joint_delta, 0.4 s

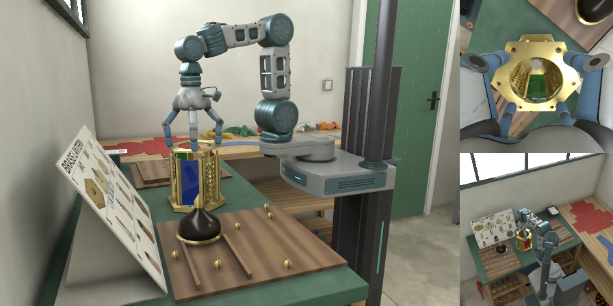R joints -6 -4 -4 113 0 72 20, 517 68 200, -1 0 -100, 99 -17 -1, 123, tips 0 -72 157, 71 0 157, 0 70 157, -71 0 157. Torso joints 585. Base. Camera 693 1013 394, -28 -93 -24, -96 30 -1

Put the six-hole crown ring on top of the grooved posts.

R500499497520503476499485t500534497i450500492m500452493r550500492 B500500500
